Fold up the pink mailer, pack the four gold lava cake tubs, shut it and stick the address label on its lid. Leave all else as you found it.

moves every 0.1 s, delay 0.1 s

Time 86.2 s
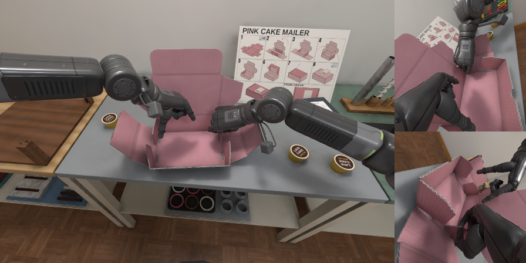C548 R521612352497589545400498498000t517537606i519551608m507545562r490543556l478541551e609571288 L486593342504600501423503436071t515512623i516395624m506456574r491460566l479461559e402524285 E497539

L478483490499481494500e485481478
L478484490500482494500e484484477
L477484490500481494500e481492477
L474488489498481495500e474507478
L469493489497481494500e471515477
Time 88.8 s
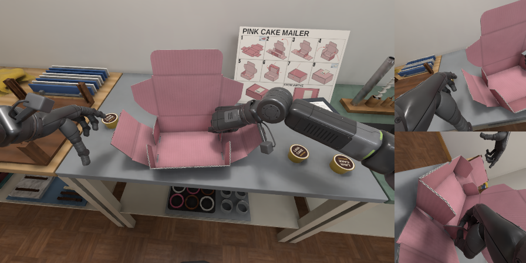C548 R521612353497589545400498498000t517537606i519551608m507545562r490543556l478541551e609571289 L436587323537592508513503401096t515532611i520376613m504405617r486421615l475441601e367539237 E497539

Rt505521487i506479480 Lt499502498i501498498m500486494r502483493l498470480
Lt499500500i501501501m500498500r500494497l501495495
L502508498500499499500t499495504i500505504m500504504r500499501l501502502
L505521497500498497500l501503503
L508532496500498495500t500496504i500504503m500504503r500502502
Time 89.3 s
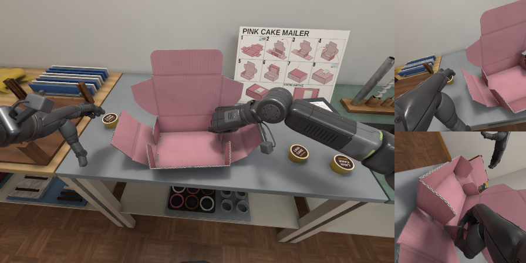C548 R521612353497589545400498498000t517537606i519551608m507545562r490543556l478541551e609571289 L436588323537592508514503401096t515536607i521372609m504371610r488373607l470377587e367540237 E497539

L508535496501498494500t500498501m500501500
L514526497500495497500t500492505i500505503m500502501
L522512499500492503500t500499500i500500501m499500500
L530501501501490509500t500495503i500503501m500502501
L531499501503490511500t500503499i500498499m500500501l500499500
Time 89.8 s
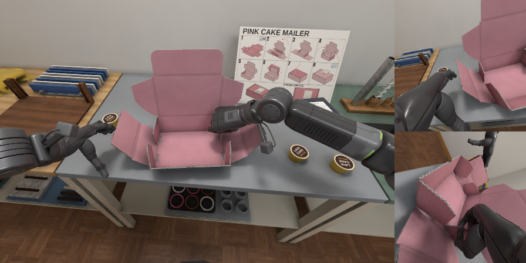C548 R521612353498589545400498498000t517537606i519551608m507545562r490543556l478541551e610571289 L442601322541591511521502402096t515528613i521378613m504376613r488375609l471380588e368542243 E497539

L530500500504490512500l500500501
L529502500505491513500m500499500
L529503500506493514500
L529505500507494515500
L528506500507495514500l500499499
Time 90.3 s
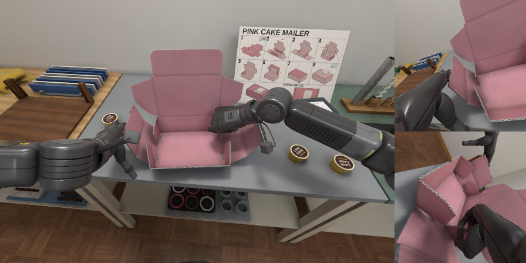C548 R521612353497589545400498498000t517537606i519551608m507545562r490543556l478541551e609571289 L456602323518596522534515407096t515530612i521376612m504375613r488375609l471380590e382537270 E497539

L529506501507497514500e553500546
L529506501506499511500e551501537
L529506501505501509500e549498530
L522506500503501506500e537498520
hold
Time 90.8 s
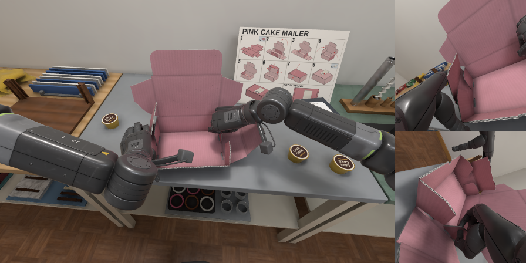C548 R521612352497589545400498498000t517537606i519551608m507545562r490543556l478541551e609571289 L469606324497594533533532411096t515531612i521376612m504375613r488375609l471379589e407537292 E497539

Rt505521488i506479479 L502500500
hold
Li501501500
L500499499
R500502499501499500500 Lt500496502i501504503m500503503r500503503l501503503
R500504498504499500500 L500498500t500492505i501509507m500509507r500509507l501508508
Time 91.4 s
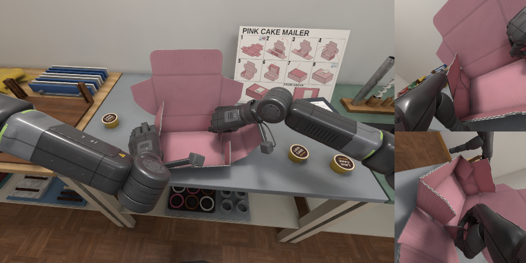C548 R521612352497589545400498498000t517537606i519551608m507545562r490543556l478541551e609571289 L472606325495594535532534412096t515531612i520376611m504375613r488375609l471379589e412536294 E497539

R500505496506500500500 L499496501t500488507i501511508m500512508r500512509l501511510
L499495501i501513509m500513508r500513508l501511509
L500496501i501514508m500513506r500513506l500511508
L500497501t501497502i501515508m500512504r500513504l500510506
L500497501501500500500t501497502i501517506m500511502r500511502l500511506
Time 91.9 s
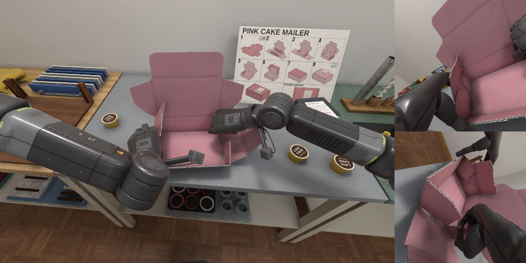C548 R521613352497586550400498498000t517537606i519551608m507545562r490543556l478541551e610572287 L472604325495594535532534412096t515519619i520384619m504390623r488390620l472393600e412535294 E497539

L500496501t501503499i501517505m500510501r500510501
L500496501t500508495i501515503m500513500r500512500l500503502
L500496502i501509502m500512500r500512500
L500496501i501508501m500511500r500511500l501505502
L501496501500501501500i501512501m500505500r500505500l501510503
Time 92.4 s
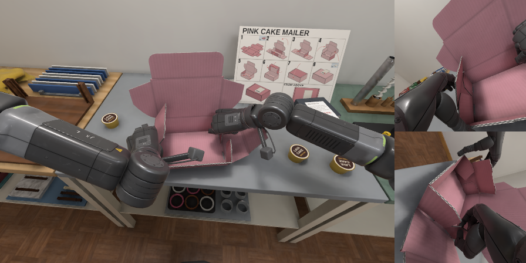C548 R521613352497586550400498498000t517537606i519551608m507545562r490543556l478541551e611572287 L471603326495593536533535412096t515524617i520400624m504409625r488409622l472403606e411534293 E497539

L501496501t500501499i502514501m500503500r500503500l500505502
Lt500490504i501506502r500499500l500502501
L502499501501501500500t500494503i501500501
L502501501501502501500t500493503i501500500m500501500r500501500l500501500
L502501501t500497502
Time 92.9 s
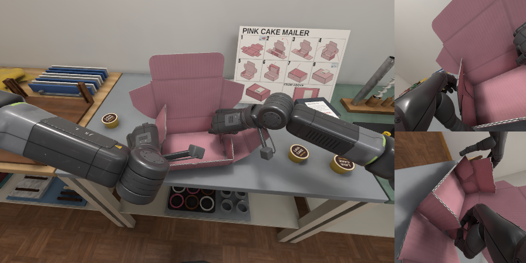C548 R521613352497586550400498498000t517537606i519551608m507545562r490543556l478541551e611572287 L472601327494593536532536412094t516521618i520408626m504415625r488413622l473411609e411533293 E497539

L502501501501502501500t500496502i501503500m500502500
L503501501t500494502i501504501m500502500l500501500
Lt500494502i502505501m500503500r500501500
Rt505521489i506478478 L502501500500502500500t500493502i502506500l500501500
L502501500t500494502i502506500m500502499
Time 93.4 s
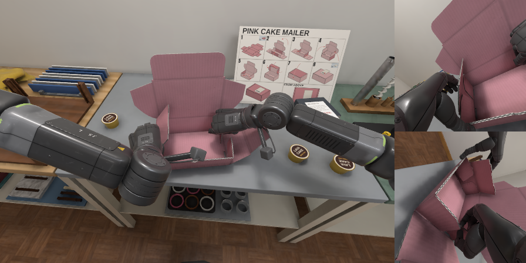C548 R521613352497586550400498498000t517537606i519551608m507545562r490543556l478541551e611572287 L472602328493592538530538412087t515515620i519408626m504417625r488415622l473414610e412534294 E497539

Lt500494502i502507500m500502499r500501500l500501500
Lt500493502i502508500m500503499r500502500l500502500
Lt500490503i502512500m500505500r500504500l500504500
Lt500489502i502513500m500506500r500505500l500504500
Lt500488503i502518500m500509500r500505500l500504500
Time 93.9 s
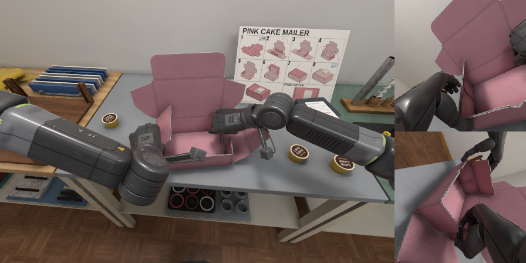C548 R521613352497586550400498498000t517537606i519551608m507545562r490543556l478541551e611572287 L473602328494592538529538412076t515507623i519410625m504421624r488417622l473416610e412534294 E497539

Lt500481504i502522499m500512499r500509500l500508500
Lt500480504i502522498m500511499r500511500l500511500
Lt500481503i501520498
Lt500484501
Li501514498m500502500
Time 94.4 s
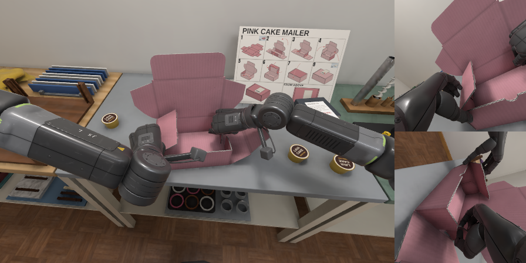C548 R521613352497586550400498498000t517537607i519551608m507545562r490543556l478541551e610572287 L473602328494592538529538412052t516495627i520421625m504436624r488430622l473428610e412534294 E497539

Lt500491500i501510498m500500501r499501500
L501503502497504501500t500494500i501506499m500497501r499498500l500498500e497495498
L504503504492510501500t500498499i501496501m500487502r499489501l500492501
L504503506489515501500t500503498i501486501m500477502r500482501l500480499
L503502506487517501500t500505497i501483500l500480498
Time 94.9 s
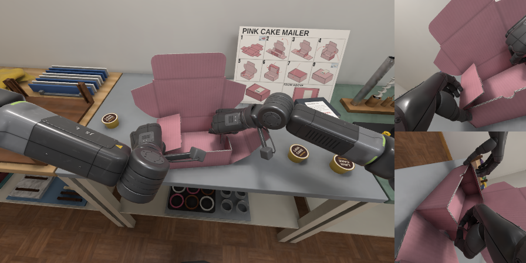C548 R522613352497586550400498498000t518536607i519550608m507545562r490543556l478541551e610572287 L474602329495594535523535409047t515492627i520425625m504434624r487429622l473427610e411532293 E497539

L500501505487517502500i501484500m500482501r501486499l500486497
L498498504487517502500t500503499i501489499m500486499e481486484
L497497503486516501500m500488500r500495499
L497496503486516501500
L497495502488516501500i501500500m500500501l500501500
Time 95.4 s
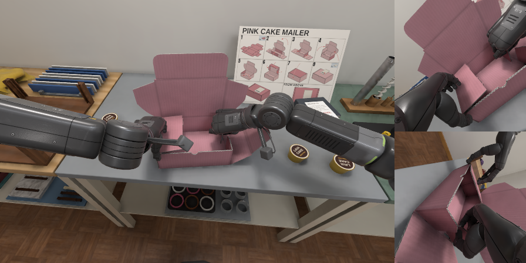C548 R522613352497586550400498498000t519536608i520549607m507545562r490543556l478541551e610572287 L474601330499599515496515401077t515497624i521404625m504406625r488409622l472407608e401526285 E497539

Rt503523486 L496496501491517501500i501502501m501503501
L495498500494518500500i501504501m501504500l500501501
L495500500496520500500i500505501m501505500e488498489
L495501500498520500500i500505501
L495502500499521500500i500505501m500503500l500499500
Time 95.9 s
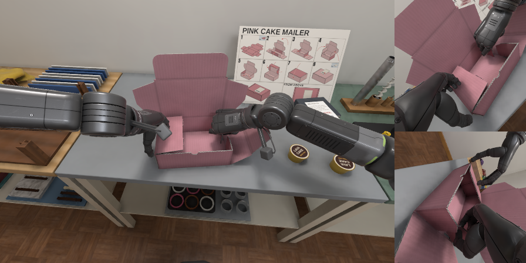C548 R522613352497586550400498498000t519536608i520549607m507545562r490543556l478541551e611572287 L472600331500600502467502406076t515497624i521404625m504407625r487408622l472408608e395524279 E497539

L496503501500520500500i500505500
L496504501501520499500i501505500
L496505501501520499500i501505500m501500501
L496505501501521498500e490515496
L497506502502520497500m501498501e491519498
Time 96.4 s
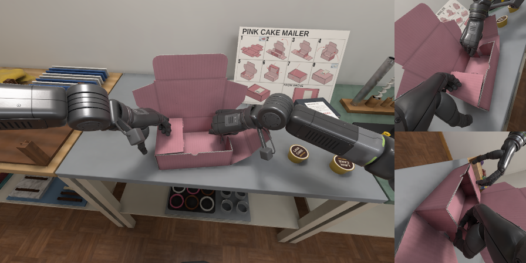C548 R521613352497586550400498498000t519536608i520549607m507545562r490543556l478541551e610572287 L470601332502600503436504423072t515497624i521410625m504411625r487408622l472408608e390525275 E497539

L498508502502520496500i500499500e491523499
L498508503502519496500i499498500m501496501
L498509504502519496500i499497500m501495501
L498510504502520495500m501494501
L498511504501520496500i500499500
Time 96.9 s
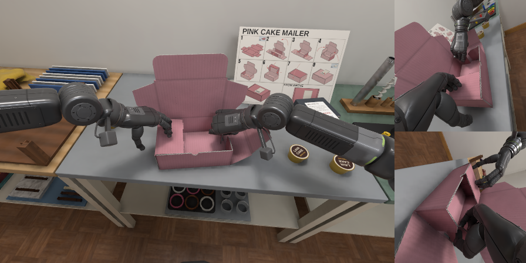C548 R521613352497586550400498498000t519536608i520549607m507545562r490543556l478541551e610572287 L470602335510599507415512449072t515497624i521410625m504411625r487408622l472408608e385536274 E497539

L498511504501520496500m500496501
L499511505501520497500
L499511505500518498500m500500501
L498512504499516502500
Rt502523486 L496515502498513507500m500502501e514503514
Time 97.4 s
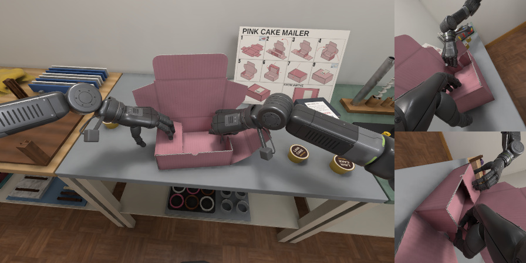C548 R521613352497586550400498498000t519536608i520549607m507545562r490543556l478541551e611572287 L469606338520598505404520479075t515497624i521409625m505405626r487408622l472408608e386551276 E497539

L495517501498508512500m499503500
L492519500498505514500
L490520499499504513500i500502500m499503500
L491515499499503509500
Li500502500m500502500
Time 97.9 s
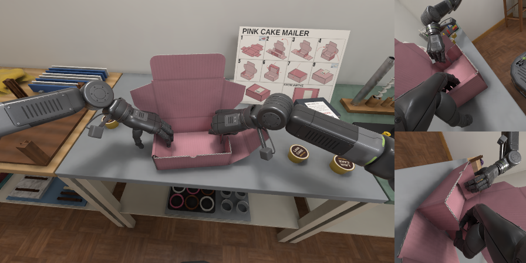C548 R521613352497586550400498498000t518536608i520549607m507545562r490543556l478541551e610572287 L466614339504600501400504493075t515497624i521408625m504407626r487408622l472408608e391551282 E497539

L498501500500500502500i500502501m501502500
hold
L500500499i500503500
Lt501491500i500499500m500500499r500508500l498499500
Lt503476500r499515500l495507502
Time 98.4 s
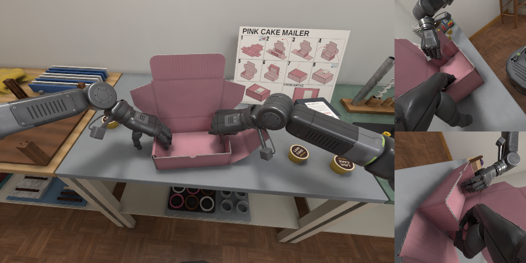C548 R521613352497586550400498497000t518536608i520549607m507545562r490543556l478541551e610572287 L464616339500600500400500494074t515497624i521408626m504408626r487408622l472408608e392550282 E497539

Lt503472501r497514501l497516504
Lt503468496i500511500m500510500r500503500l498516504
Lt504469493i501517500m499512501r501513500l499516502
Rt502523486i505480480 Lt504472491i502513501m499512501r501513500l502516501
Lt503482494i502517498m500516496r500516497l501516500
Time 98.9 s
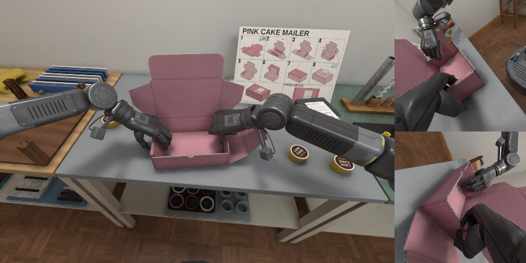C548 R521613352497586550400498497000t518536608i520549607m507545562r490543556l478541551e610572287 L465617338500600500400500494029t519460622i521416626m504416625r486419622l468423612e392550282 E497539

Lt502479491i502517497m500516495l502516499
Lt503470484i502517497m501516495l502516499
Lt501470484i501517496m501515494l504515498
Lt500471483i498516495m501515493l506513497
Lt499470482
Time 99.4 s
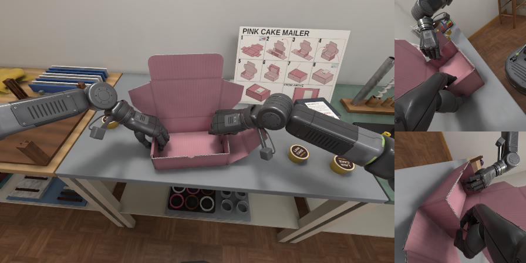C548 R521613352497586550400498497000t518536608i520549607m507545562r490543556l478541551e611572287 L464617338499600500400499495003t521451621i526432625m504432622r486433620l468436613e392551283 E497539

Lt497469481
hold
Lt495493496i498507498m500504499r501497502l504509497
L499500500506498500500t495504502i496499501m500495504l504495497
L499502499514498500500t496499499i496502500m500497503r501498501
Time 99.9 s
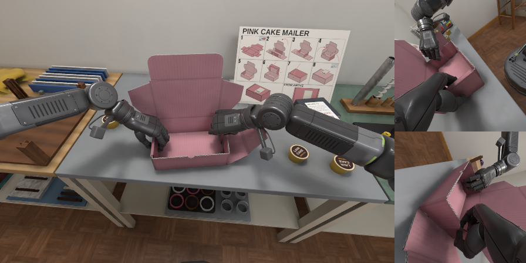C548 R521613352497586550400498497000t518536608i520549607m507545562r490543556l478541551e610572287 L465617338499600500400499496004t520452622i524432624m504433622r486432621l469437612e393551283 E497539

L499503497519498499500t498493497i497503500r501501500l502495498e484495485
L500504495520499499500t502492496l501498499
L500504495520500500500t502493497i500505499m500501500l500501500
Rt502524485i505480481 L500506495520500500500t502494498
L500506496520500500500l500501500
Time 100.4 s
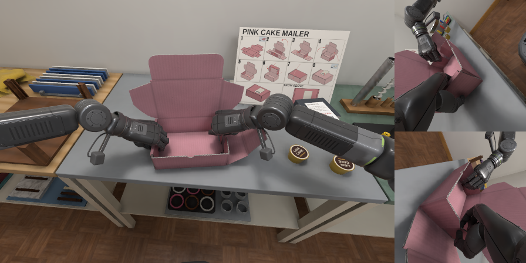C548 R521613352497586550400498497000t518536608i520549607m507545562r490543556l478541551e611572287 L464618339499595531400501494006t517452621i521431625m504430625r488431621l472432609e386549277 E497539

L500507496519500500500t502494498
L501506496513501500500t503494498e495500495
L501508497506501501500l500501500e498501499
L500510498t501493497m500501500r500501500l498501500e501504502
L500512498t498493497i500504499l500501500e500505501
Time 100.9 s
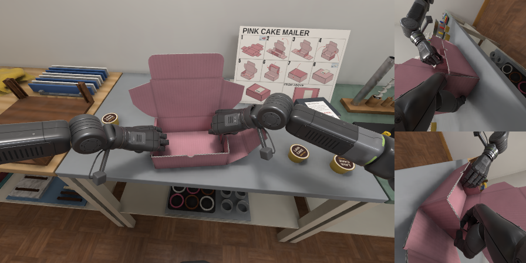C548 R521613352497587550400498497000t518536608i520549607m507545562r490543556l478541551e611572287 L465618339500586551400503495006t518453623i521433625m504431625r488432621l472432609e383547273 E497539

L499513498r500501500e501508501
Lt499492497e501508501
Lr500501500
Rt502522486i505482483
Rt502523485i505481482 Lr500501500
